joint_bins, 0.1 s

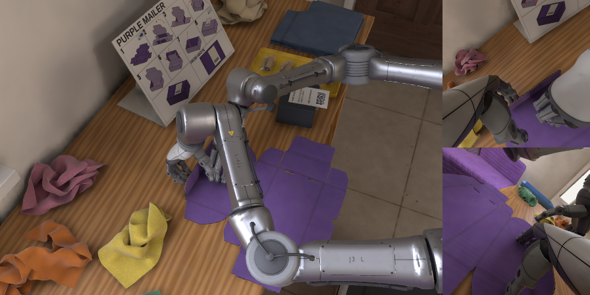R joints 66 27 -52 82 88 -67 -33, 681 35 796, 2 4 -100, 0 100 4, 104, tips 9 -11 133, 25 113 135, 7 113 136, -12 113 131. L joints 67 33 -46 81 60 -99 50, 724 141 850, -43 0 -91, -91 1 43, 65, tips 12 -9 134, 25 -91 136, 7 -91 135, -11 -93 131. Torso joints 585. Base. Camera 364 771 1832, 27 -58 -77, -91 -42 -1

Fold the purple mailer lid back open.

128 128 128 128 128 128 128 255 128 128 128 128 128 128 128 128 128 128 128 128 131 130 135 120 135 131 120 211 127 130 128 128 123 128 128 124 128 128 125 128 128 128 128 128
